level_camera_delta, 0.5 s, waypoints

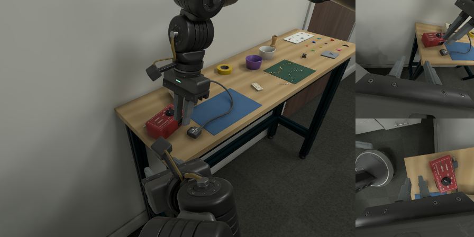R -6 385 472, -12 98 -13, -68 1 73, 20. L -50 396 322, -37 51 78, 90 0 43, 50. Camera 496, -3 63 77, 100 4 0

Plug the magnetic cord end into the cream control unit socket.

R535547557502482499527 L500500500500500500500
